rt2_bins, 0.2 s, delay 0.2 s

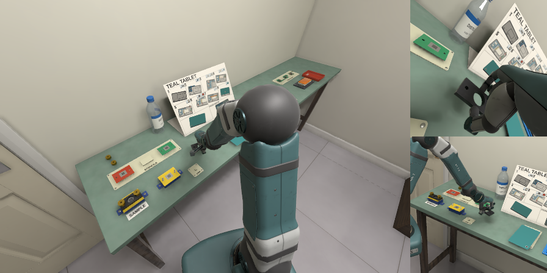R 569 46 65, 16 -3 -99, 98 12 16, 22, tips 16 21 107, 17 71 108, 6 45 63. Base. Camera 19 154 693, 69 -17 -70, -23 -97 0

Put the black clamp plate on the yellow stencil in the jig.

0 109 157 130 128 132 144 238 128 128 128 128 128 128 128 128 128 128 128 128
